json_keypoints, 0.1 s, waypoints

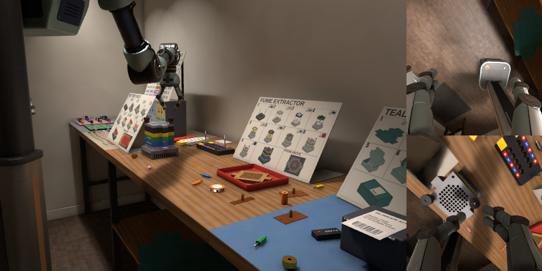R 564 -283 227, 0 0 -100, 2 -100 0, 30, tips 0 -24 145, 12 22 146, -12 23 147. L 367 309 222, 0 0 -100, 0 -100 0, 126, tips 0 75 145, 12 -74 147, -12 -74 147. Base. Camera -796 -615 350, 97 13 -18, 14 -99 0
{"right": {"points": [563.1, -282.9, 346.8, 563.2, -257.8, 226.9, 564.2, -307.4, 226.8], "thumb": [0.0, -23.9, 145.3], "index": [11.5, 22.5, 146.3], "middle": [-11.5, 23.2, 146.9]}, "left": {"points": [367.2, 309.1, 341.6, 366.9, 236.0, 221.7, 367.0, 382.1, 221.5], "thumb": [0.0, 75.1, 145.4], "index": [11.5, -74.1, 146.5], "middle": [-11.5, -74.1, 146.5]}, "base": [0.0, 0.0, 0.000]}

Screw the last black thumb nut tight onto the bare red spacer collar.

{"right": {"points": [554.9, -281.9, 365.8, 553.9, -252.2, 245.6, 554.8, -312.9, 245.9], "thumb": [0.0, -29.9, 145.3], "index": [11.5, 29.2, 146.9], "middle": [-11.5, 28.6, 146.9]}, "left": {"points": [367.4, 309.3, 341.4, 367.2, 236.1, 221.5, 367.3, 382.2, 221.4]}, "base": [0.0, 0.3, 0.000]}
